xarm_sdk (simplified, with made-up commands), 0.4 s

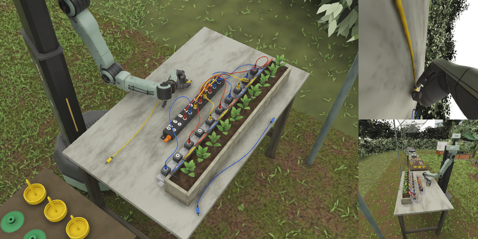R 476 -363 815, 86 -11 -51, 14 99 3, 4, tips 20 40 148, 21 74 149, 8 53 89, -13 48 79. Base. Camera -380 -1541 2270, 36 52 -77, 83 -56 0
arm.set_servo_cartesian([476.0, -363.2, 815.0, 176.2, 59.5, 168.6])
arm.set_gripper_position(27)
arm.move_thumb(19.9, 40.4, 148.0)
arm.move_index(21.1, 73.6, 149.5)
arm.move_middle(8.1, 52.6, 88.6)
arm.move_ring(-13.4, 48.3, 78.7)
base.move(0.0, 0.0, 0.0)

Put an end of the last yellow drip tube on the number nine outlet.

arm.set_servo_cartesian([476.1, -368.4, 815.2, 176.4, 59.5, 168.6])
arm.set_gripper_position(50)
arm.move_thumb(19.8, 38.1, 149.0)
arm.move_index(21.1, 74.8, 150.6)
arm.move_middle(8.1, 52.6, 89.8)
arm.move_ring(-13.4, 48.3, 79.7)
base.move(0.1, 0.0, 0.0)
